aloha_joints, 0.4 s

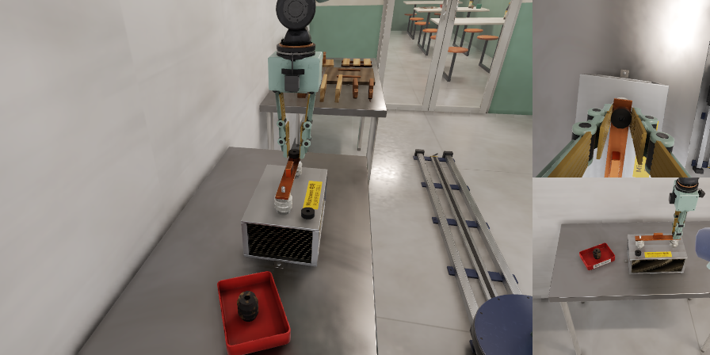R joints -6 44 86 0 49 96, 897 86 199, 0 0 -100, -100 0 0, 30. Torso joints 144. Camera 771 916 599, 21 -84 -51, -97 -22 -3
[-0.099, 0.768, 1.508, -0.003, 0.863, 1.673, 0.17, 0.144]

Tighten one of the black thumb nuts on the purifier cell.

[-0.101, 0.768, 1.508, -0.003, 0.866, 2.348, 0.11, 0.144]
